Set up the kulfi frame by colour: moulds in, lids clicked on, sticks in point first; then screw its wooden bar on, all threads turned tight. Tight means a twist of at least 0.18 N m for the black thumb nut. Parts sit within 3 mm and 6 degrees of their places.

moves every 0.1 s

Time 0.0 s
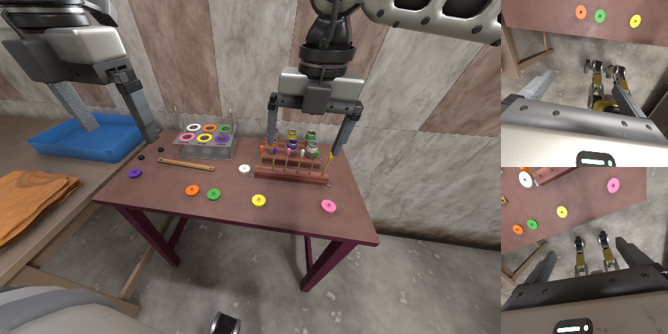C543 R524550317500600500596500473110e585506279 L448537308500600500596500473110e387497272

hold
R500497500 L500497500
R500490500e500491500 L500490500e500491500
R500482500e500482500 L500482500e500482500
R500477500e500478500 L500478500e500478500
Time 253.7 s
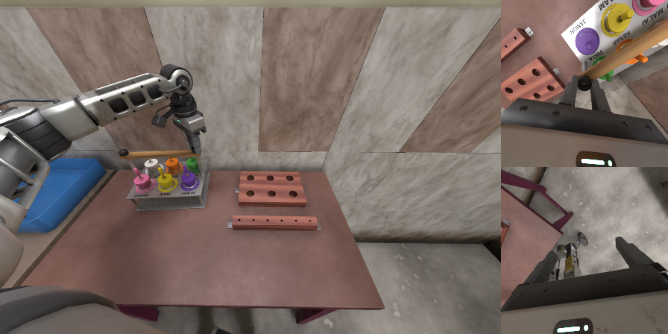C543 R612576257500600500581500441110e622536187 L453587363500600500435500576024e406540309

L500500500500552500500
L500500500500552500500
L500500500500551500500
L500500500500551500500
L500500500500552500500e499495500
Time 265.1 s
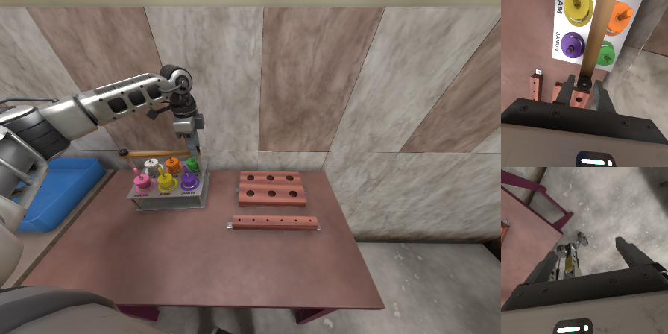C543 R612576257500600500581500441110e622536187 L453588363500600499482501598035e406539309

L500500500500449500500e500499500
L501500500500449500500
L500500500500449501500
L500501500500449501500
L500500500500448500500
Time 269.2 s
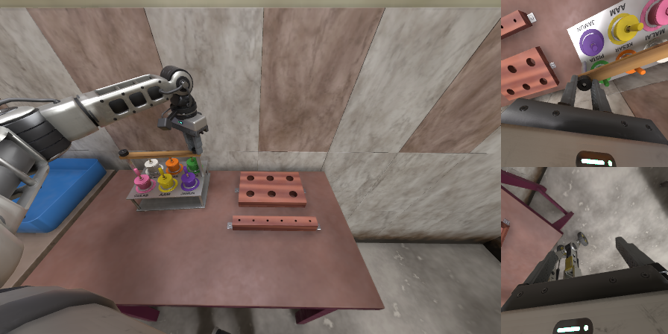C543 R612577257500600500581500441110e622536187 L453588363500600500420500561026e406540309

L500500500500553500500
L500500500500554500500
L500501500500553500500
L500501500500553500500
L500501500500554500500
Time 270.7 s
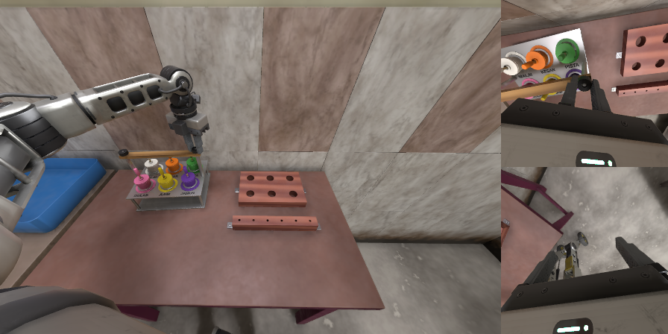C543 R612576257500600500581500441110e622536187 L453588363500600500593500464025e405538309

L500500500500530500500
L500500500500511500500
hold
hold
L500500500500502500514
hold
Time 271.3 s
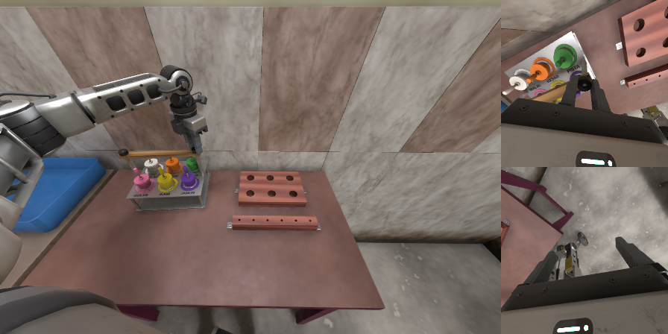C543 R612576257500600500581500441110e622536187 L453588363500600500581500442026e405537309

hold
hold
L500500500500488500500
L500499500500466500500
L500499500500452500500
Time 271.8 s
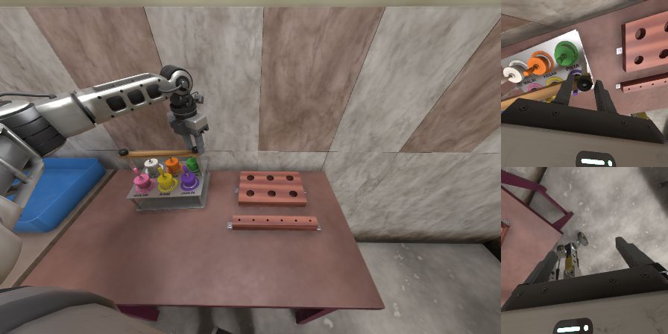C543 R612576257500600500581500441110e622536187 L453588363500600500592500462038e405537309

L500499500500448500500
L500494500500459500500
L500484499500480500500
L500472494500495500513
L500463486
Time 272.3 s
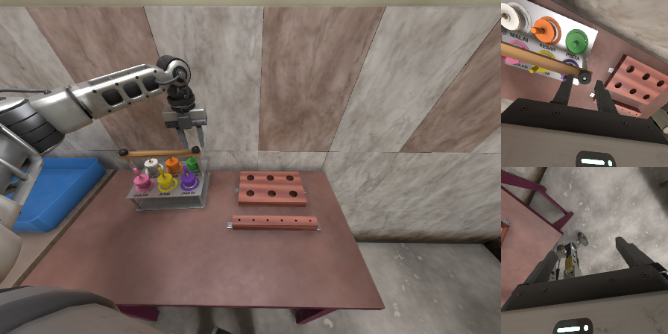C543 R612576257500600500581500441110e622536187 L453581362500600500598500518052e405535308

L500461476500500500523
L499466467
L499470461499500500523
L499472459
L499475464499501500511e488489489
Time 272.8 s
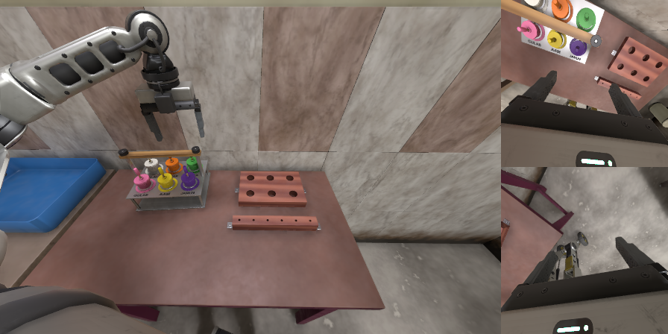C543 R612576257500600500581500441110e622536187 L453562344500600500598500518098e398530303

L499481472e490487490
L500489483e493491493
L501496493
hold
L500500500500500500500
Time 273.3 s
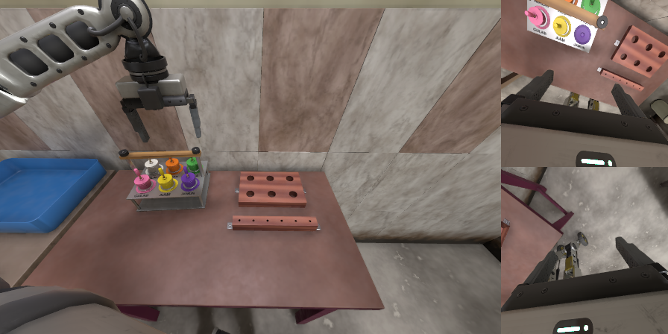C543 R612577257500600500581500441110e622536187 L453557335500600500598500517110e395527300

hold
hold
hold
hold
hold
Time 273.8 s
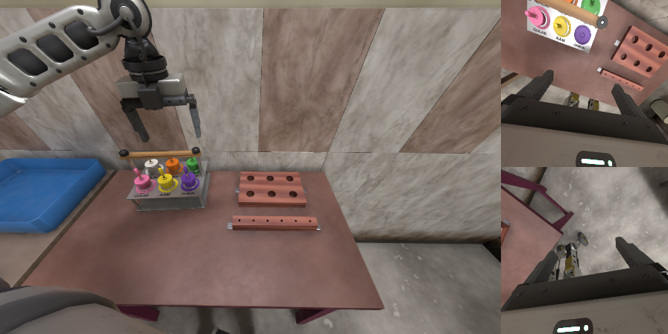C543 R612577257500600500581500441110e622536187 L453557335500600500598500518110e395527300

hold
hold
hold
hold
hold
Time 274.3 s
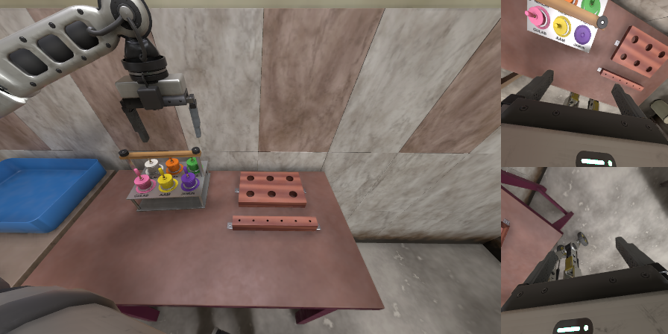C543 R612577257500600500581500441110e622536187 L453557335500600500598500518110e395527300

done
